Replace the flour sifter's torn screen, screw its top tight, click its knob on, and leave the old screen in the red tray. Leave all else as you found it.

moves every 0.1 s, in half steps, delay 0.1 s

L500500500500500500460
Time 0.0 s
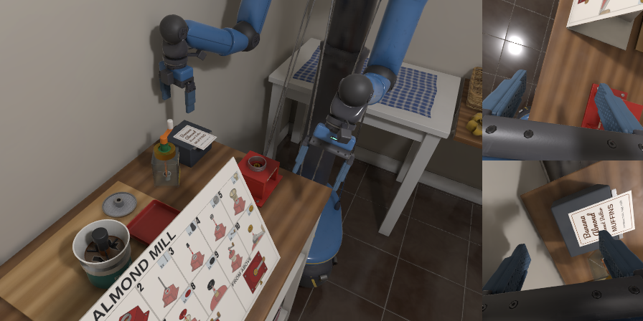C541 R457654490500600500577500437094e507620548 L552653413472590465409487539094e608626498

R510506493500512500500 L502496499498498499460
R529514479500532500500 L507488496494496500460
R547524467500554500500 L510482493489492501462
R560532457500570500500 L513478489487490503500
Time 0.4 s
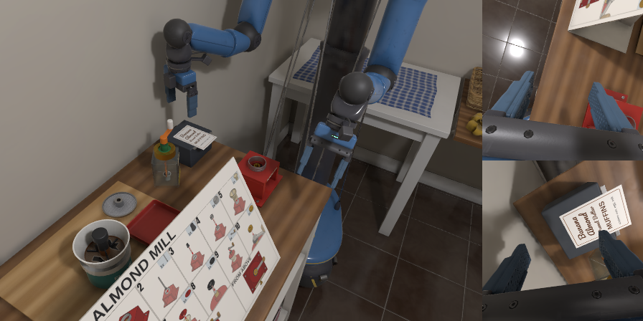C541 R463657486500600500560500420094e509621547 L553651412473588460408488537061e608626499

R568532449500578500500 L518474486485488502500
R572530443500580500500 L521468483481486501500
R576520438498582499500 L524466482479484500500
R581510435498582499500 L524462482477484500500
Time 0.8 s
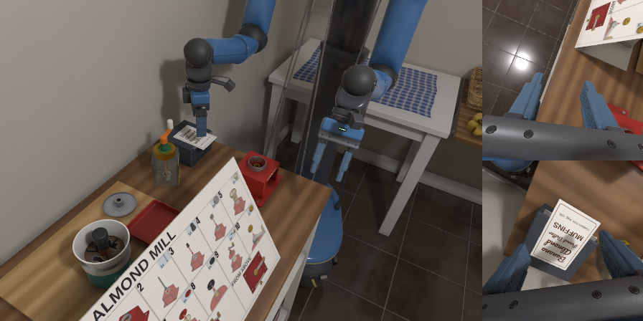C541 R479664473500600501503501400094e514620544 L557645408477581446404492528052e611626503

R579498441498576499500 L524460482477482500500
R571488454500566500500 L526460480477482500500
R561478476498554493500 L526460480477482500500
R554468499490544483500 L526460482478482498500
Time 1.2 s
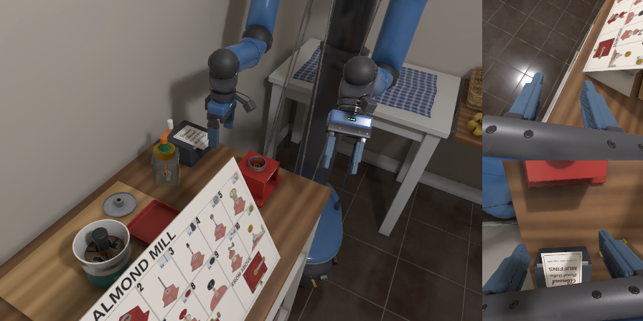C541 R495662463501600500454501411094e517619538 L563636404486570430401496516052e612626506

R558456516479540471500 L523464486478484498500
R572448524468544460500 L520468489480484498500
R582442525457546453500 L517470490484486498500
R583440523451546453500 L517474492488490499500
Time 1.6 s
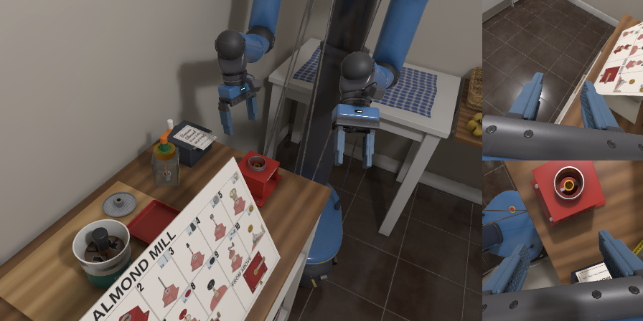C541 R510651467525593473427499432094e521624554 L568628401496559420400499504052e613626507

R579438520447544458500 L512482493490492499500
R576436519446544464500 L510488494492494498500
R562444517452538472500 L505492497496496499500
R544458514462528481500
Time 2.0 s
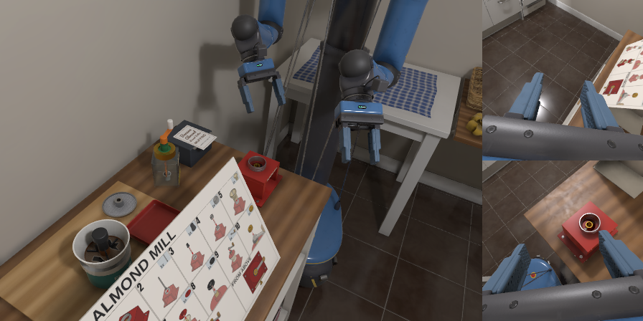C541 R527638472531566432409500459094e531625584 L570625399500554416400500500052e613626507

R523474508476516489500 L500500500
R508490502490506497500
L499502498
hold
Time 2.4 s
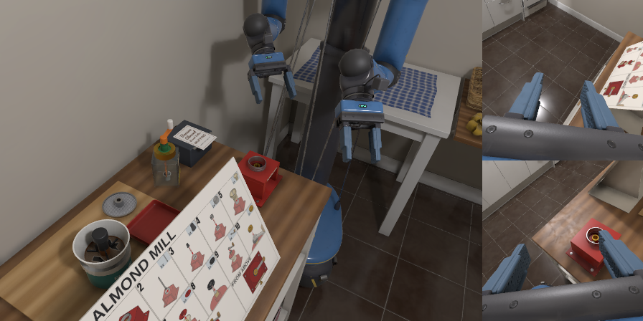C541 R530634473528557423406500466094e533624592 L570625400500554416400500499052e614626507

hold
B500500496
B501501487
B502501474
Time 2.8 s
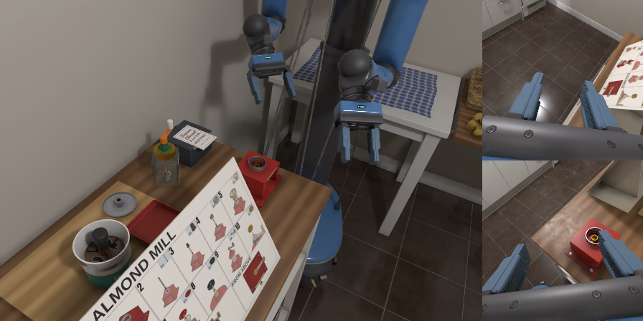C541 R528634473527557423405500467094e533624593 L567625399499555416400500501052e613626506

B503501461
B504502449
B505503440
B505503434
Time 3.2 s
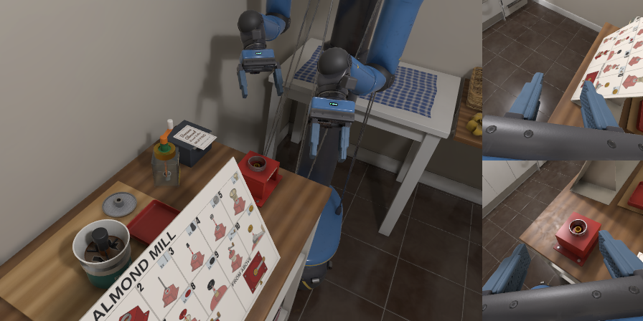C541 R516634480515557419402500482094e539624598 L544625401486555417401500516052e605626500

B506502430
B506502427
B506503427
B505503430
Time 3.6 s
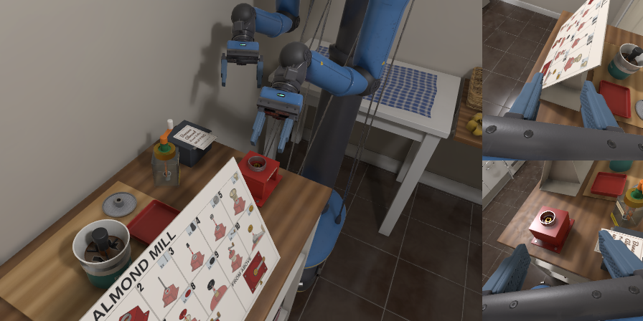C541 R501634494496557418400500504094e550624603 L510625411468555422407500538052e591626494

B505502436
B504502443
B503502453
B503502464
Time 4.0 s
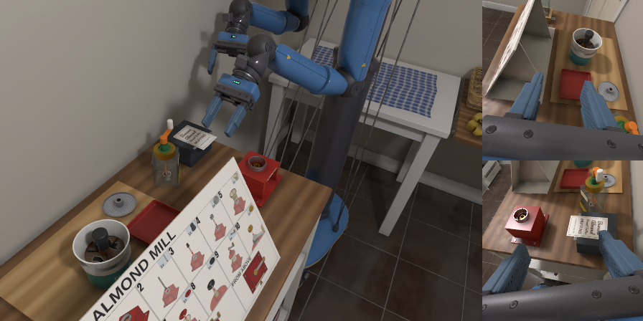C541 R491634508482557420402500522094e559624606 L485625424455555429416500554052e580626491

B502501476
R500500500 B501500489
hold
hold
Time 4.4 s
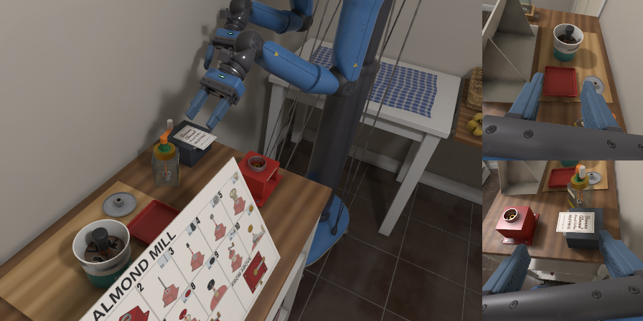C541 R489634511478557421404500526094e561624607 L479625428452555431418500557052e577626491

hold
hold
hold
hold
R500506500e500506500 L500506500e500506500
